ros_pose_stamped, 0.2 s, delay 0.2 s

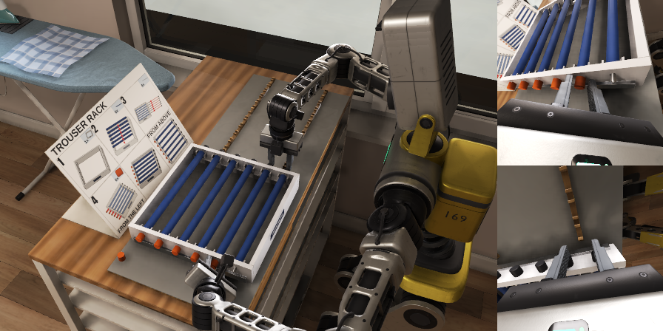R 399 -70 57, 0 0 -100, -100 1 0, 42. L 427 316 56, 35 -79 -51, -82 0 -58, 28. Base. Camera 67 906 1063, 29 -65 -70, -92 -39 -2
right_pose: {position: {x: 0.3993, y: -0.0700, z: 0.0569}, orientation: {x: 0.705, y: -0.709, z: 0.000, w: 0.000}}
right_gripper: {position: 0.0416}
left_pose: {position: {x: 0.4267, y: 0.3159, z: 0.0565}, orientation: {x: 0.512, y: -0.701, z: 0.487, w: 0.103}}
left_gripper: {position: 0.0279}
base: {forward: 0.0000, left: 0.0000, turn_left: 0.000}

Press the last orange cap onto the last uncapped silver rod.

right_pose: {position: {x: 0.3992, y: -0.0679, z: 0.0569}, orientation: {x: 0.705, y: -0.709, z: -0.003, w: -0.002}}
left_pose: {position: {x: 0.4210, y: 0.3412, z: 0.0653}, orientation: {x: 0.493, y: -0.721, z: 0.480, w: 0.089}}
